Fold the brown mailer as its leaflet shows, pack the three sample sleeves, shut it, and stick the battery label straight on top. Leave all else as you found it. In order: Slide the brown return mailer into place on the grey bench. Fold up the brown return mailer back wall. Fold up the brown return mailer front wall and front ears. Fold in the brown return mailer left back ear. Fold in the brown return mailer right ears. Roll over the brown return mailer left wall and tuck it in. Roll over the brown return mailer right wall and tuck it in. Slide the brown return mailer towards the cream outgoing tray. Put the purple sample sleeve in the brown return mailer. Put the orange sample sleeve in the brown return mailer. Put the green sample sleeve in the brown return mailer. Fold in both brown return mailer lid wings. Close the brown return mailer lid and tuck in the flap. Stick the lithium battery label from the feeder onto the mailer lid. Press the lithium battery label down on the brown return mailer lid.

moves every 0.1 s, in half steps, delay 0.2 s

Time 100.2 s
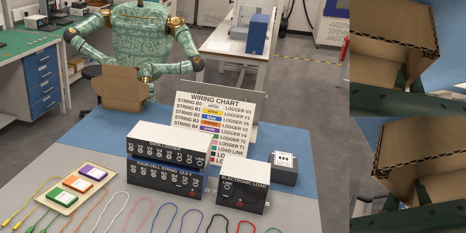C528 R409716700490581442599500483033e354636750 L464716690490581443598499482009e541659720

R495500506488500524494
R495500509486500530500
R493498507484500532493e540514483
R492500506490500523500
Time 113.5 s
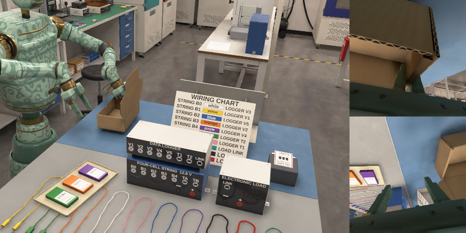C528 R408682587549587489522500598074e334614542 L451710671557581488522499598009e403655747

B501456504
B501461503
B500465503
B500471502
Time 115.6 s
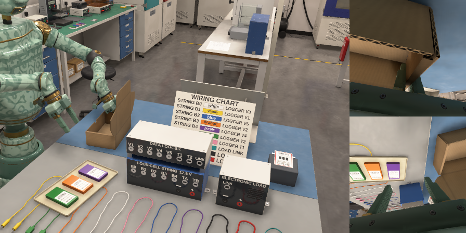C528 R403682560549587490520500598074e330614513 L445716644557581489520499598009e394658718

hold
R503500497501502501500 L494492500
R519514482503506511500 L473464505
R534528466508512521500 L455434510500502500500
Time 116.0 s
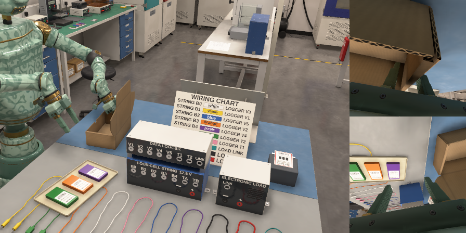C528 R403682560549587490520500598074e330614513 L445717645557581490520499598035e394658718

R544534459509514525500 L452428513500506500500e506470535
R545534457508516527500 L462436514500512500500
R545534457508516527500 L472446515501520501500
R546534456508516527500 L482456516501526501500
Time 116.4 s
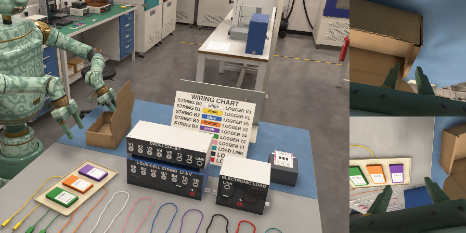C528 R411688553534593492529498596074e338615517 L436704646557581487523499597035e394653726

R545534454508516527500 L492466517501530501500
R546534456508516527500 L501472517499534501504
R546534456509516525500 L503476517499538501500
R544530459508514524500 L503476517500538500500
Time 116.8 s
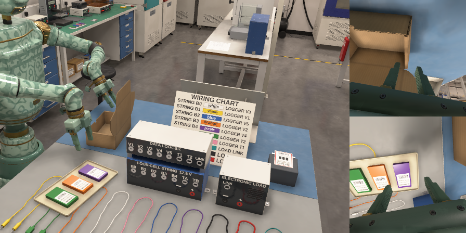C528 R420695543514599495540499592074e350618524 L433696650553581477542499591035e393648735

R526518475503510514500 L503476517500538500500
R508506491 L505476518500538500500
R500500497499500499500 L505474518500538500500
R499498499 L503476517500538500504
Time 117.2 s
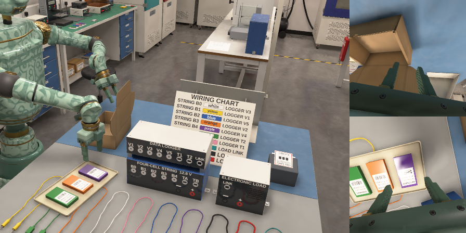C528 R427701537499600500548500588074e358624533 L435691653544582463565499576039e390643744

L503478517500540500500
L505478518500540500500
L505476518500538500500
L503476517500538500500
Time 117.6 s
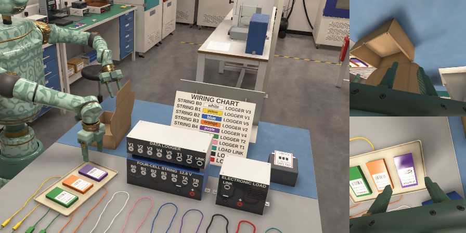C528 R427701537500600500548500588074e358624532 L436686657532582452584499554043e387638749

L505476518500538500500
L505478518500538500504
L503478517500538500500
L505478515501538499500
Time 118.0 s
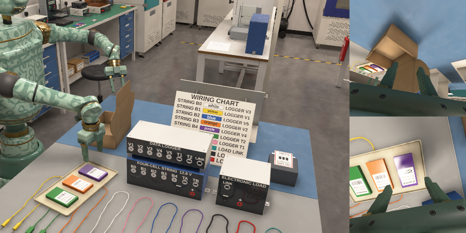C528 R427701537500600500548500588074e358624532 L437681661517582445596500529043e387636751

L505478515501538499500
L503476517500538500503
L503478517501538501500
L505480515501536501500
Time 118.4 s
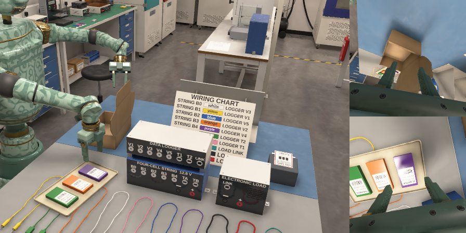C528 R427701537500600500548500588074e358624532 L438676664501582442600499501050e389635749

L502486510500524500500
hold
hold
hold
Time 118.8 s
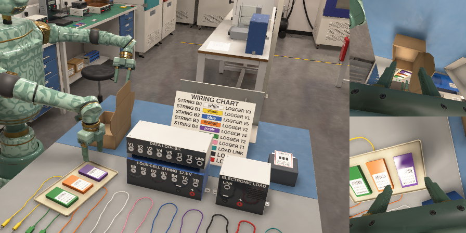C528 R427701537500600500548500588074e358624532 L438673667488582443598500479050e391634746

hold
hold
R499498499
R497498497 L499500499
hold
